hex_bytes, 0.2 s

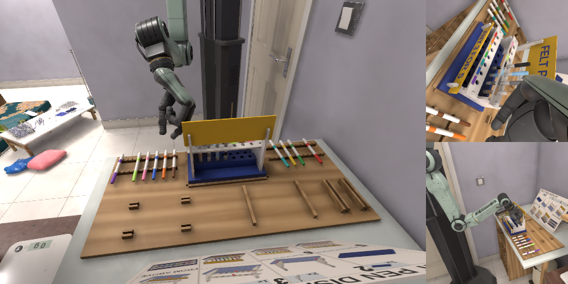R -129 329 469, -37 81 -45, 92 25 -29, 3, tips 19 40 149, 21 72 150, 8 52 89, -13 49 80. Base. Camera 489, -1 62 79, 100 1 0

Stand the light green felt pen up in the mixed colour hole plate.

7A372997171294172BF83800800800800800800800800800800800800800800800
